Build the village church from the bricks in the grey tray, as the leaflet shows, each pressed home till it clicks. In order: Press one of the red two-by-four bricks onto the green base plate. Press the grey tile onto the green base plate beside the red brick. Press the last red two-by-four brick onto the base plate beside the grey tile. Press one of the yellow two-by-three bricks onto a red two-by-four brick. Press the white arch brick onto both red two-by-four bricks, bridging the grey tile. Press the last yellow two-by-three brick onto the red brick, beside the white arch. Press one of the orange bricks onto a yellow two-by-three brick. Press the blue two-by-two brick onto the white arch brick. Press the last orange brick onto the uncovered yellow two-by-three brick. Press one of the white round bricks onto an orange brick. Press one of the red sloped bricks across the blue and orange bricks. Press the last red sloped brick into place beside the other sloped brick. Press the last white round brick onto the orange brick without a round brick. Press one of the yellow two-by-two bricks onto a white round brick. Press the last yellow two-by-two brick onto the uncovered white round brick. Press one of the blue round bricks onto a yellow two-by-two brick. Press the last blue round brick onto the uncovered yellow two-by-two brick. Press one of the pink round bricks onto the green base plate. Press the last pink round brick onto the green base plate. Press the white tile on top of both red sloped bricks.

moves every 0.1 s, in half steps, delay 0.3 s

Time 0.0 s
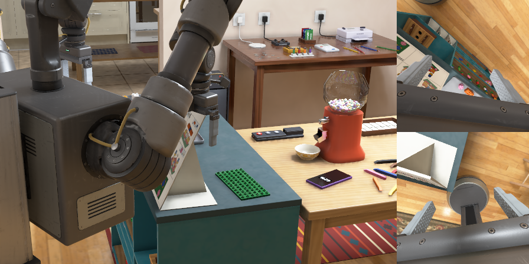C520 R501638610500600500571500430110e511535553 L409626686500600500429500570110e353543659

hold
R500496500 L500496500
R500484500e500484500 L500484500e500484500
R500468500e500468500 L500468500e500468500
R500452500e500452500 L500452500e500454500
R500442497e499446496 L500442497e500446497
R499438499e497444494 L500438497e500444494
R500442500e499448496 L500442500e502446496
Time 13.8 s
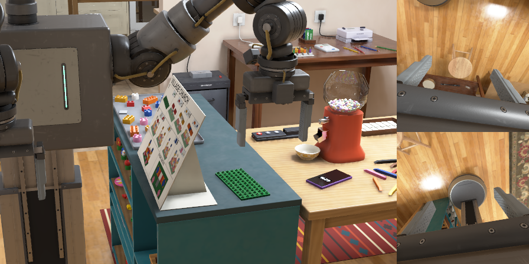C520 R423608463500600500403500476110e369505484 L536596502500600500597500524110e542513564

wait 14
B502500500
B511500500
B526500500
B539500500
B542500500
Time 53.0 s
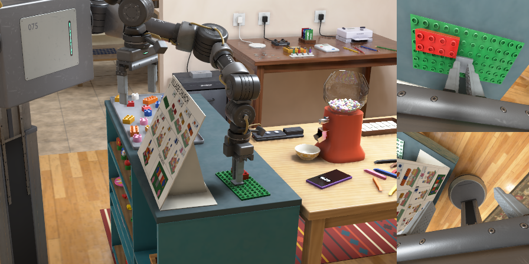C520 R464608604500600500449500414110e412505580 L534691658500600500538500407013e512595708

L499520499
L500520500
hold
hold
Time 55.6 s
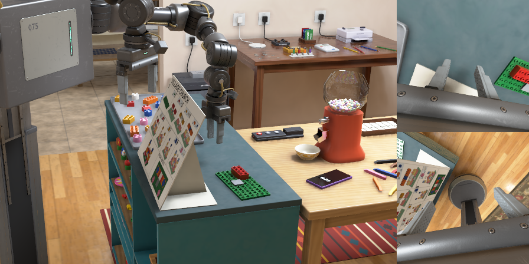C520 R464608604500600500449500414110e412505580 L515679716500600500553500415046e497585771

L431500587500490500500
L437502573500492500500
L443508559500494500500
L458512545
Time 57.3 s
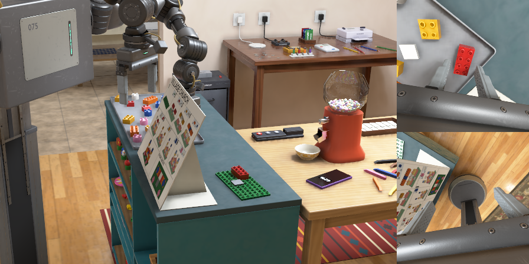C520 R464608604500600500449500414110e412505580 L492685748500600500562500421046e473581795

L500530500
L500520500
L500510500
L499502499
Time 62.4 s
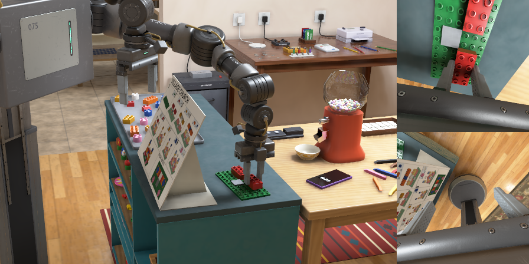C520 R464608604500600500449500414110e412505580 L545689651500600500593500537030e509594693

L503510497
L503508497
L503506497
L502506496
L500510497
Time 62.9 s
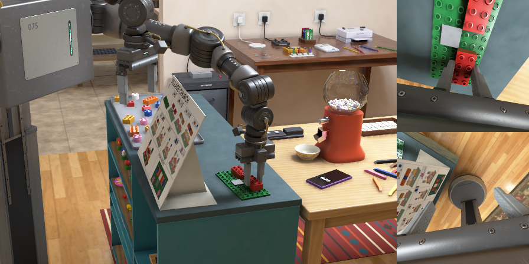C520 R464608604500600500449500414110e412505580 L545691650500600500593500537030e508595691

L500516500
L499524501
L499530501
L499530501
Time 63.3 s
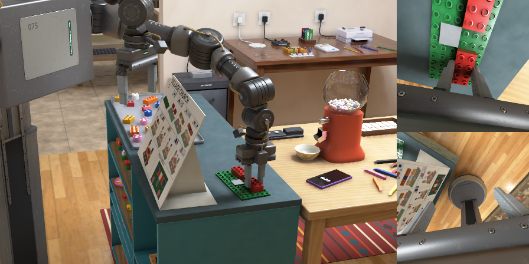C520 R464608604500600500449500414110e412505580 L546691650500600500593500537030e508596690

hold
hold
L499512501
L499502501501500501514
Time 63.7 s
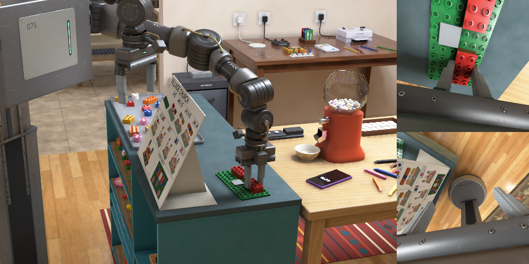C520 R464608604500600500449500414110e412505580 L546692650501600500593499538030e507597689

L499500501
hold
hold
L497492500
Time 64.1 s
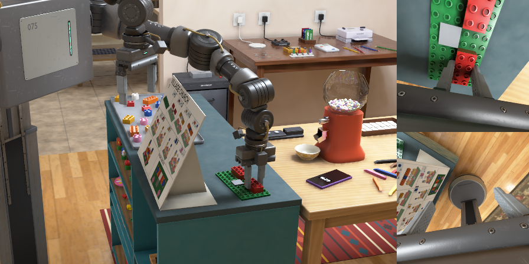C520 R465608604500600500449500414110e412505580 L546692650500600500593499537040e508597690

L499478501
L499462501
L497454508499498501500
L491458520
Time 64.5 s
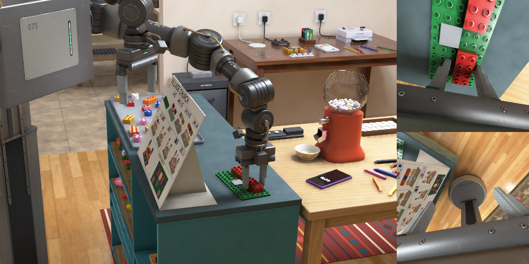C520 R464608604500600500449500414110e412505580 L545691650500600501593500537044e508596690

L482464542500494500500
L473472561500492500500
L461480587500490500500e516482619
L455486603500488500500e510484628
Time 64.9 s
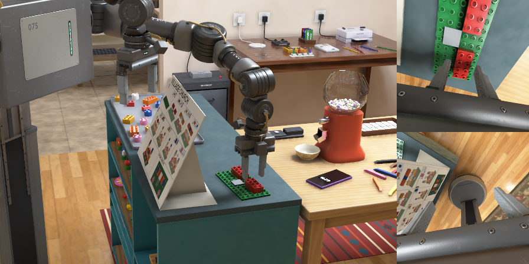C520 R464608603500600500449500414110e412505580 L544683653500600500592500539044e511591698

L447492613501486501500
L446496617500486503500
L446498617500486503500
L447498616500486500500
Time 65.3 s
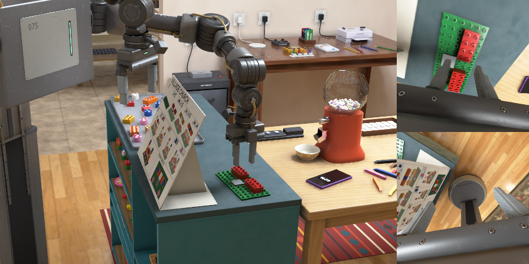C520 R465608604500600500449500414110e412505580 L536680671501600500589499546044e513588721

L446500617500486500500
L446500617500486500500
L446500617500486503500e453490616
L444500616500486503500e447486610
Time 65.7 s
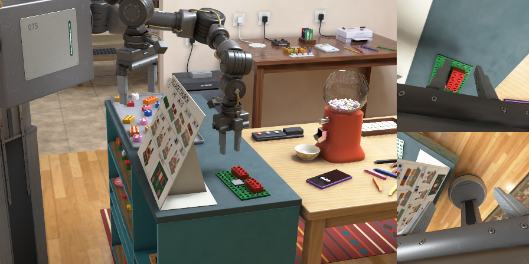C520 R464608604500600500449500414110e412505580 L526680692501600500584499554044e509588745

L443498617501484501500e440484609
L443498614500486500500e433484604
L440498614500486500500
L439498613500486500500
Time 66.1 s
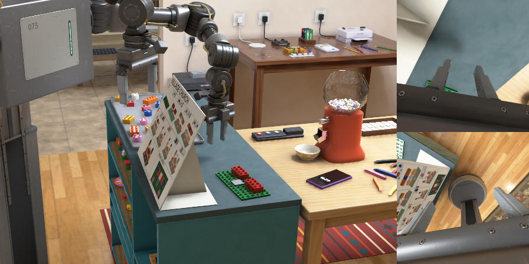C520 R464608604500600500449500414110e412505580 L516680714500600500579500561044e499586767

L437500611500486500500
L437500611501486501500
L436498610500486500500
L435498608500486500500
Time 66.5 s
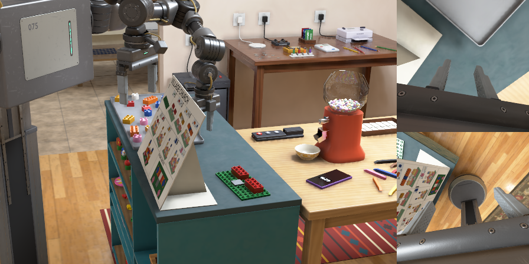C520 R464608604500600500449500414110e412505580 L505680735500600500573500568044e484583785

L433498610500486500500
L433498610500486500500
L430498610499484501500e391466551
L429498608500484500500e388470542
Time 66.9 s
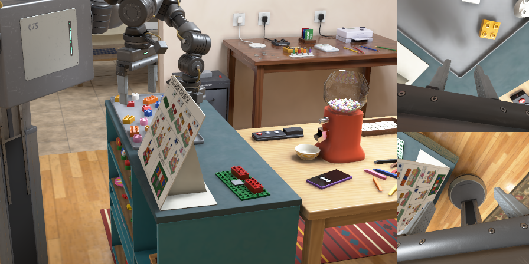C520 R464608604500600500449500414110e412505580 L494679756500600500567500575044e466577799

L429500605500486500500e391472534
L429500605500486500500e393466527
L428498604500486500500e399470518
L426498605500486500500e402472513
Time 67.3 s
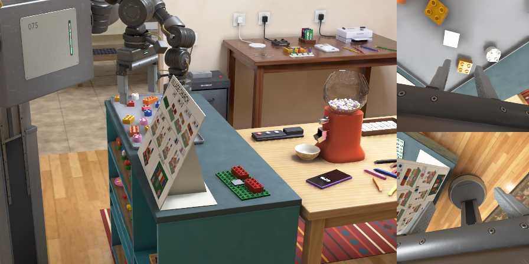C520 R464608604500600500449500414110e412505580 L481679776500600500559500581044e445571808

L425498604500486500500
L425498604500486500500
L425498604500486500500
L425498604500486500500e426488498
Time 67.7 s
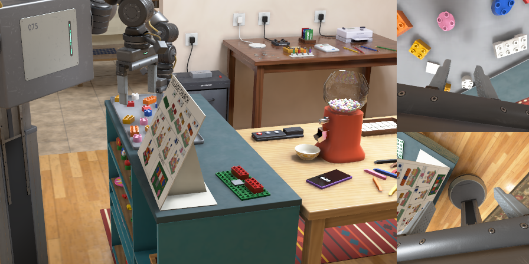C520 R464608604500600500449500414110e412505580 L467679796500600500551500586044e427565811

L425498601500486500500e434494497
L425498601500484500500e444496496
L423498602501484499500
L426498603501486499500
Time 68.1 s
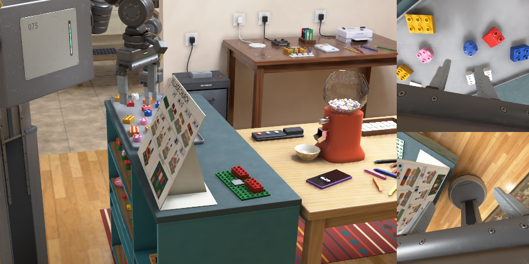C520 R464608604500600500449500414110e412505580 L453679815500600499543501590044e413562811

L423498602501486501500
L425500601501486501500
L426502600501486501500
L432504594501486499500
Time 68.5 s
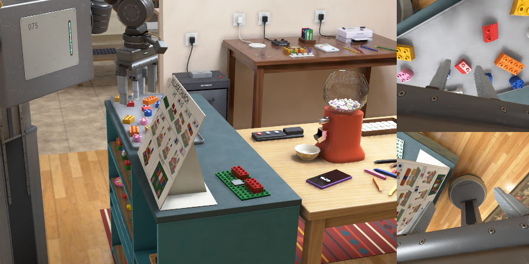C520 R464608604500600500449500414110e412505580 L439679835500600499535501594044e406562810

L441508580501488499500
L448510568500490500500
L462514553500494500500
L472514540501496501500
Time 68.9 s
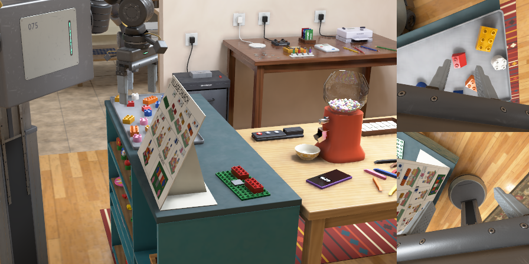C520 R464608604500600500449500414110e412505580 L427680852500600500526500596044e404567810

L484518524e503534503
L491518514501498501500e500536503
L494512505e497524500
hold
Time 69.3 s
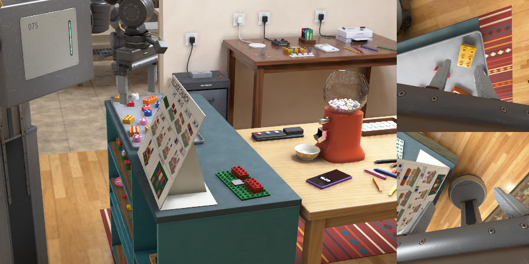C520 R464608604500600500449500414110e412505580 L421682861500600500523500597044e406574811

hold
hold
L501512499
L501524499
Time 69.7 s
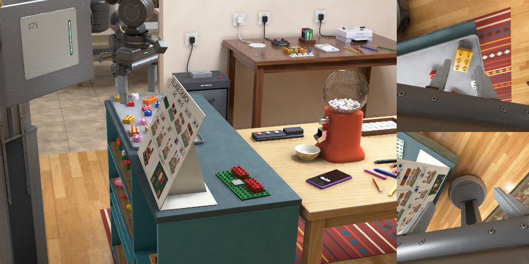C520 R464608604500600500449500414110e412505580 L420684861500600500523500597044e406577811

L503536500e503542497
L500538500e499550496
L500534500
L499526499
L499514499
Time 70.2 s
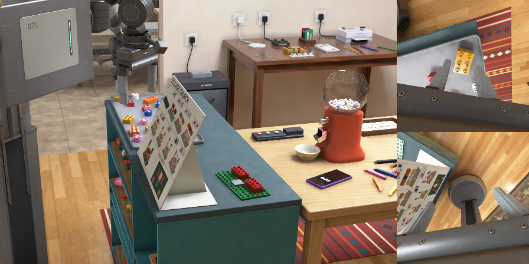C520 R464608604500600500449500414110e412505580 L420688861500600500523500597044e406583810

hold
L500500500
L500500500500500500460
L500500500500500500460
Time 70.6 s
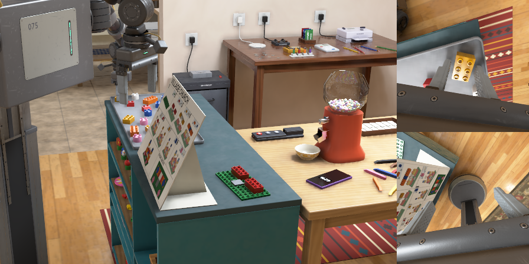C520 R464608604500600500449500414110e412505580 L420693861500600500523500597044e407587810

L500500500500500500460
L500500500500500500467
hold
hold
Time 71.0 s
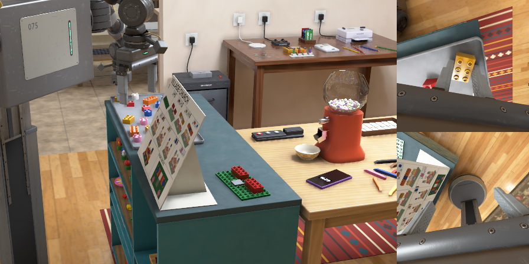C520 R464608604500600500449500414110e412505580 L420693861500600500523500597031e407587810

L499480499e487488498
L500460497e477478499
L504448493
L510452485500502500500
L524462467500504500500
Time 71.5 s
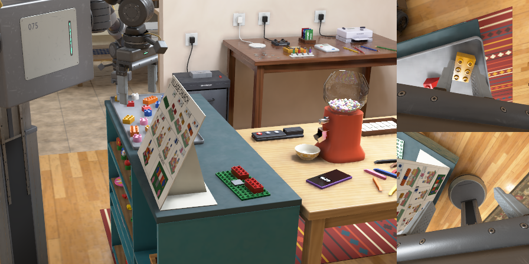C520 R465608604500600500449500414110e412505580 L420690861499600500523500597030e405585810

L538470447499508499500
L555478427499510499500
L565484411499512499500e483460497
L571490400500514500500e490470498
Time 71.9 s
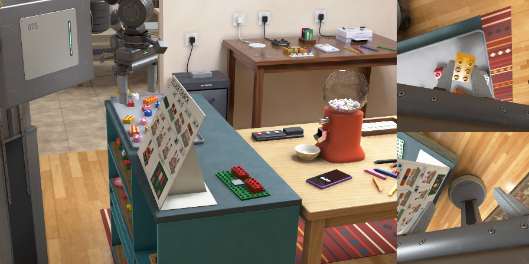C520 R464608604500600500449500414110e412505580 L424682856500600500525500597030e400578810

L575494396500514500500e503482500
L577496395499514499500
L575498396497514500500
L577498395499514499500
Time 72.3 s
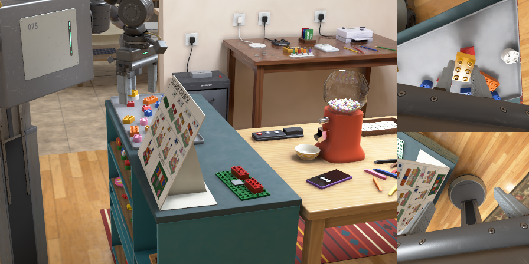C520 R464608604500600500449500414110e412505580 L437680838500600501533499594030e398572809

L575498396500514500500
L575498396500514500500
L575498396499516501500e566514509
L577498395499516501500e573518508
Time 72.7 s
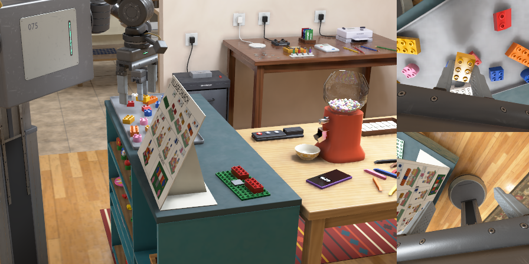C520 R464608604500600500449500414110e412505580 L451680819500600501541499591030e403572810

L575498396500514500500
L575498396500514500500
L574498395499514499500
L574496395499514501500
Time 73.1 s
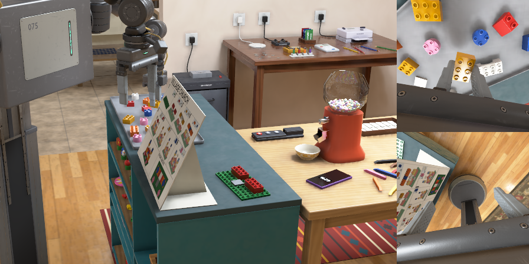C520 R464608604500600500449500414110e412505580 L465679799500600501550500587030e416574812

L571496395499514501500e614516484
L571496395500514500500e620516475
L570498393500514500500e623514467
L568498392500514500500e627508457
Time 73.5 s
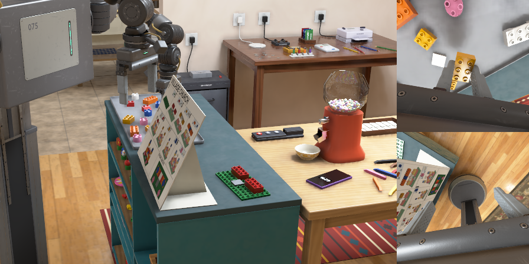C520 R464608604500600500449500414110e412505580 L478679780500600500557500582030e437577810

L568496389500516500500e628508446
L568496389500516500500
L567496390500514500500
L566498389497514500500
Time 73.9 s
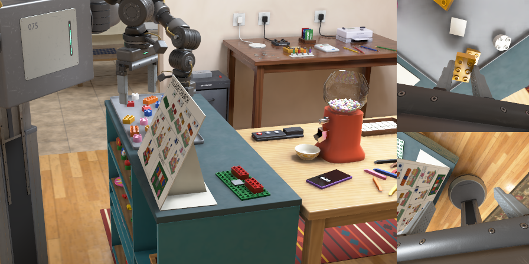C520 R464608604500600500449500414110e412505580 L491678760500600500565500576030e460579802

L563496389499514499500
L561496387499514499500
L560496389500514500500
L559498387500514500500
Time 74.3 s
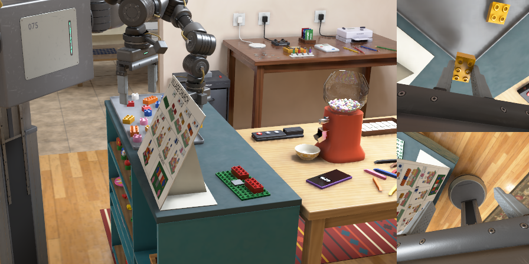C520 R464608604500600500449500414110e412505580 L503678739500600500572500570030e482579788

L559496384500514500500e578500393
L557496383500514500500e571494389
L557494383500516500500
L556496384500516500500
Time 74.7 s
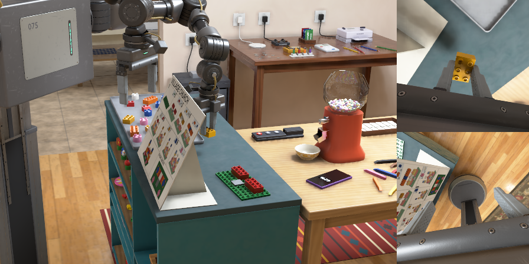C520 R464608604500600500449500414110e412505580 L514678718500600500578500563030e498580769

L554496383499514499500
L552496383499514499500
L552496383499514499500
L552496383500514500500e523500376
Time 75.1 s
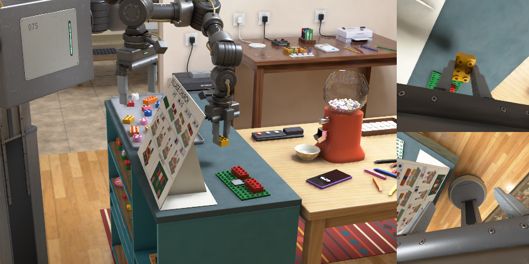C520 R464608604500600500449500414110e412505580 L525677696499600500583501555030e509580747

L551498386501514499500e517500372
L548498391500514497500e511500377
L544500401500512497500e501502387
L539502413499510499500
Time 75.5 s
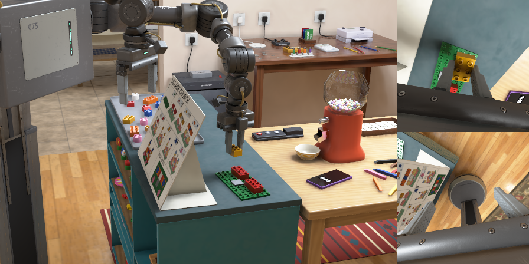C520 R464608604500600500449500414110e412505580 L534676674499600500588501547030e514580724

L533504425500508500500
L527510441500508500500
L523512451
L517514465499504499500
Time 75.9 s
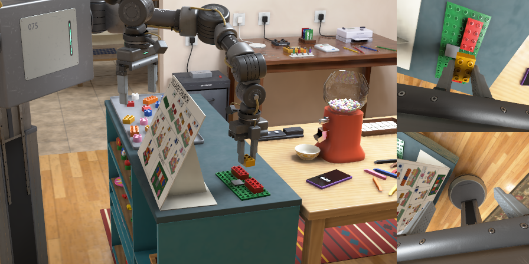C520 R464608604500600500449500414110e412505580 L542677657499600500591500541030e513581704

L511514473499504499500
L506518486
L503522492
L500526497
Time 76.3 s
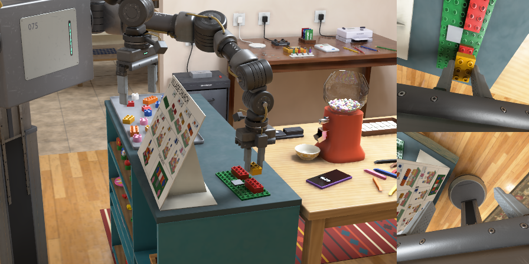C520 R464608603500600500449500414110e412505580 L545679650500600500593500538030e511584694

L501524499
L500516500
hold
L500500500
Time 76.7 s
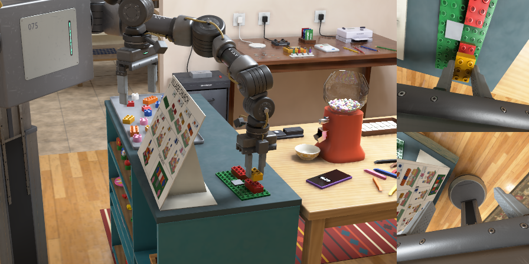C520 R464608604500600500449500414110e412505580 L546684649500600500593500537030e510587691

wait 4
L500500500
hold
hold
L503504497
L504508496
L503510494
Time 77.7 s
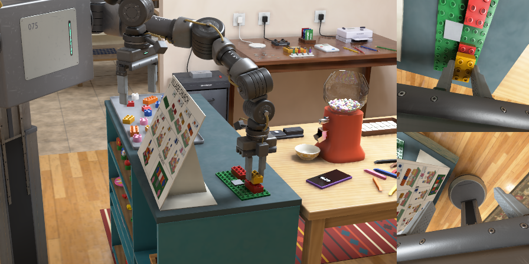C520 R464608604500600500449500414110e412505580 L546685649500600500593500537030e510588691

L503508497
L503506497
L501506499
L499512499
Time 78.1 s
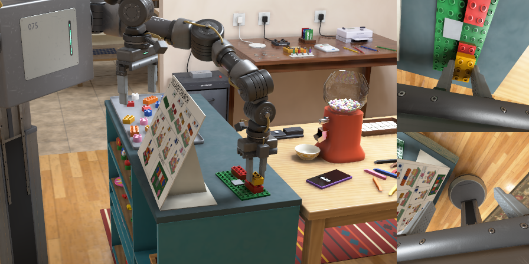C520 R464608604500600500449500414110e412505580 L546686648500600500593500537030e509589689

L500518500
L500524500
L499530501
L499530501501500501500
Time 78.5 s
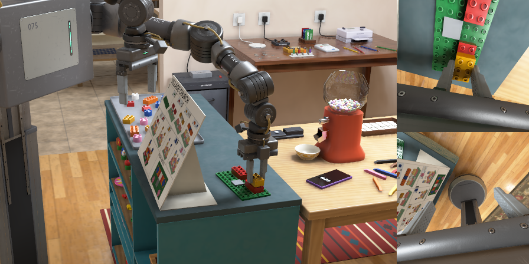C520 R464608604500600500449500414110e412505580 L547687648500600500593500537030e508590687

L499526501
hold
hold
L499514501
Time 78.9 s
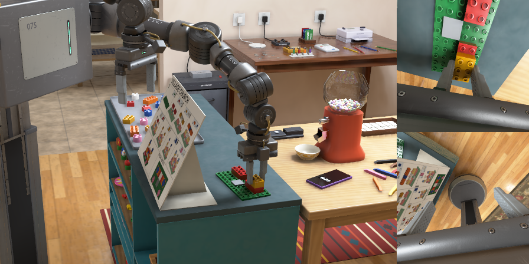C520 R464608604500600500449500414110e412505580 L547687648500600500593500538030e508591687

L499502501501500501514
L499500501
hold
hold
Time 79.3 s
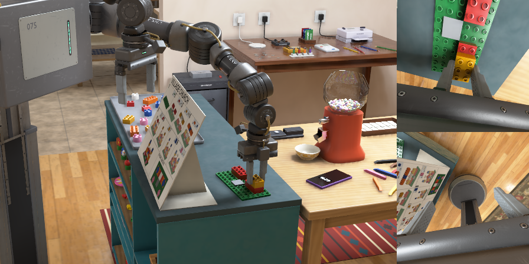C520 R464608604500600500449500414110e412505580 L547687648500600500593500538030e508591687

L497494500
L500478500
L500462500
L498454507
